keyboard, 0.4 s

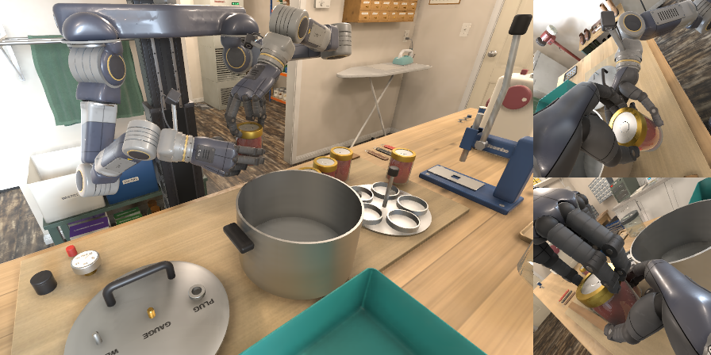R -42 288 625, 62 34 71, 75 0 -66, 60, tips 15 8 124, 24 83 125, 6 84 126, -10 40 66, -21 39 59. L -41 228 625, 1 100 1, 72 -1 70, 57, tips 15 -9 124, 24 -82 125, 6 -82 125, -10 -43 56, -22 -42 51. Base. Camera 450, 0 50 86, 100 0 0

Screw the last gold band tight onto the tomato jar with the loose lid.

R> x17 thumb 1 22 -5 index -1 -11 -1 middle -1 -11 -3 ring 0 0 -4 little 0 0 -3 L> e10 x15
